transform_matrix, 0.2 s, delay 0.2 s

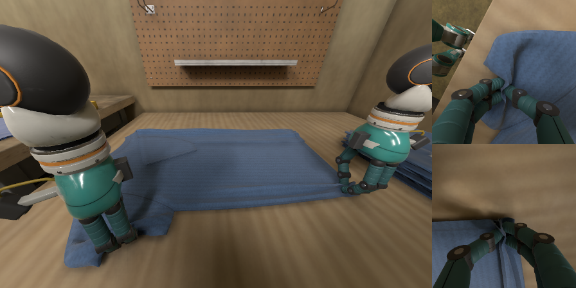R 440 -307 19, 1 1 -100, -100 -1 -1, 0, tips 0 -11 147, 12 5 147, -12 8 147. L 336 157 19, 1 0 -100, 85 52 0, 0, tips 0 9 146, 12 -7 147, -12 -7 147. Base. Head 0 30. Camera 198 0 266, 87 0 -50, 0 -100 0
right matrix: 0.007 -1.000 0.011 0.440 -1.000 -0.007 0.007 -0.307 -0.007 -0.011 -1.000 0.019; gripper: 0.000; thumb: 0.000 -0.011 0.147; index: 0.012 0.005 0.147; middle: -0.012 0.008 0.147
left matrix: -0.524 0.852 0.006 0.336 0.852 0.524 -0.003 0.157 -0.006 0.004 -1.000 0.019; gripper: 0.000; thumb: 0.000 0.009 0.146; index: 0.012 -0.007 0.147; middle: -0.012 -0.007 0.147
base: 0.000 0.000 0.000
head: 0.000 0.522

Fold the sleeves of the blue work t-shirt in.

right matrix: 0.007 -1.000 0.010 0.440 -1.000 -0.007 0.008 -0.307 -0.008 -0.010 -1.000 0.015; thumb: 0.000 0.025 0.122; index: 0.012 -0.020 0.131; middle: -0.012 -0.020 0.131
left matrix: -0.525 0.851 0.005 0.338 0.851 0.525 0.000 0.158 -0.003 0.005 -1.000 0.016; thumb: 0.000 -0.011 0.135; index: 0.012 0.009 0.139; middle: -0.012 0.008 0.139
